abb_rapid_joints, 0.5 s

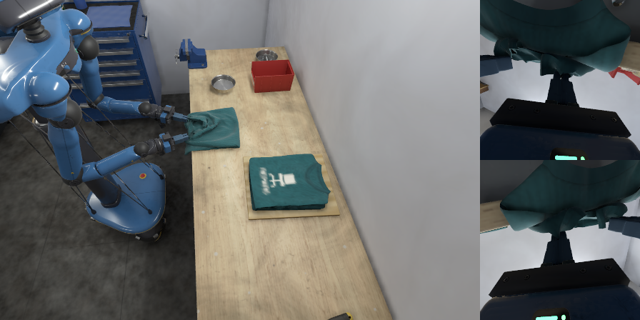R joints -18 -25 125 4 -15 -4, 479 -85 923, 94 32 -9, -32 95 0, 3. L joints -25 -23 124 -12 -17 12, 481 45 925, 93 -36 -9, 36 93 0, 3. Torso joints 605. Base. Camera 593 -1019 1991, 11 57 -81, 99 -15 3
T_ROB_R: MoveAbsJ [-17.6,-25.3,125.1,4.0,-14.8,-4.0], vmax, fine, tool0;
T_ROB_R: g_MoveTo 3.4;
T_ROB_L: MoveAbsJ [-24.8,-22.6,123.7,-12.5,-16.7,12.4], vmax, fine, tool0;
T_ROB_L: g_MoveTo 3.2;
Set_torso [605.3];
Set_base [0.0,0.0,0.0];

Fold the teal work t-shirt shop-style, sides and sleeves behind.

T_ROB_R: MoveAbsJ [-17.1,-28.9,125.9,9.1,-12.0,-9.4], vmax, fine, tool0;
T_ROB_R: g_MoveTo 33.4;
T_ROB_L: MoveAbsJ [-25.4,-25.8,124.5,-16.9,-14.5,16.9], vmax, fine, tool0;
T_ROB_L: g_MoveTo 35.2;
Set_base [-0.2,0.0,0.0];
